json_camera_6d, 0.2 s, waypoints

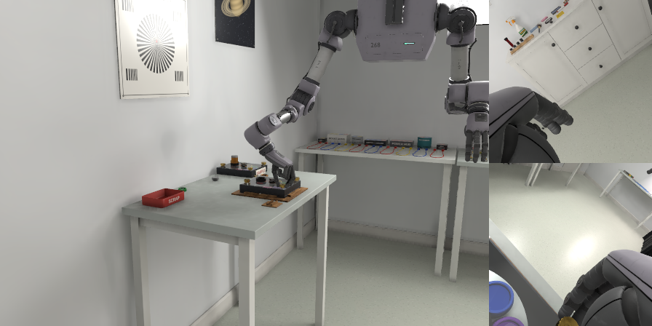R 149 81 1571, 0 98 20, 97 5 -23, 16, tips 15 31 125, 22 61 125, 5 63 125, -11 40 61, -27 38 55. L 724 -25 1291, 0 98 19, 43 -17 88, 96, tips 15 12 123, 26 -105 124, 5 -107 125, -16 -106 122, -40 -102 103. Base. Camera 434, 0 -98 -19
{"right": {"position": [0.149, 0.081, 1.571], "rotation": [0.231, -0.192, 0.954, 0.973, 0.047, -0.226], "gripper": 0.016, "thumb": [0.015, 0.031, 0.125], "index": [0.022, 0.061, 0.125], "middle": [0.005, 0.063, 0.125], "ring": [-0.011, 0.040, 0.061], "little": [-0.027, 0.038, 0.055]}, "left": {"position": [0.724, -0.025, 1.291], "rotation": [-0.901, -0.079, 0.427, 0.435, -0.170, 0.884], "gripper": 0.096, "thumb": [0.015, 0.012, 0.123], "index": [0.026, -0.105, 0.124], "middle": [0.005, -0.107, 0.125], "ring": [-0.016, -0.106, 0.122], "little": [-0.040, -0.102, 0.103]}, "base": [0.000, 0.000, 0.000]}

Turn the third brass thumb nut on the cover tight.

{"right": {"position": [0.150, 0.081, 1.570], "rotation": [0.687, -0.133, 0.715, 0.727, 0.125, -0.675], "gripper": 0.001, "thumb": [0.016, 0.043, 0.121], "index": [0.022, 0.056, 0.123], "middle": [0.005, 0.057, 0.123], "ring": [-0.011, 0.040, 0.058], "little": [-0.027, 0.039, 0.053]}, "left": {"position": [0.724, -0.025, 1.291], "rotation": [-0.901, -0.078, 0.427, 0.434, -0.170, 0.885], "gripper": 0.096, "thumb": [0.015, 0.012, 0.123], "index": [0.026, -0.105, 0.124], "middle": [0.005, -0.107, 0.125], "ring": [-0.016, -0.106, 0.122], "little": [-0.040, -0.102, 0.103]}, "base": [0.000, 0.000, 0.000]}
